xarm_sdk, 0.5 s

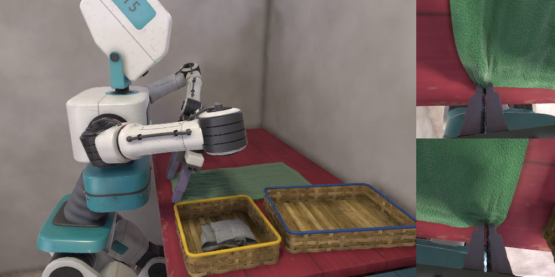R 219 -112 18, -34 -2 -94, 5 -100 0, 5. L 203 60 18, -34 -8 -94, 23 -97 0, 4. Base. Camera 196 -957 474, 14 94 -30, 99 -14 0
right.set_servo_cartesian([219.4, -112.2, 18.1, 179.7, 20.1, 2.6])
right.set_gripper_position(31)
left.set_servo_cartesian([203.3, 59.8, 18.1, -179.9, 20.2, 13.6])
left.set_gripper_position(26)
base.move(0.0, 0.0, 0.0)

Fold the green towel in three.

right.set_servo_cartesian([219.5, -109.0, 17.1, 179.9, 20.1, 2.6])
right.set_gripper_position(266)
left.set_servo_cartesian([204.0, 56.7, 16.1, -180.1, 20.2, 13.3])
left.set_gripper_position(0)
base.move(-0.1, 0.0, 0.0)
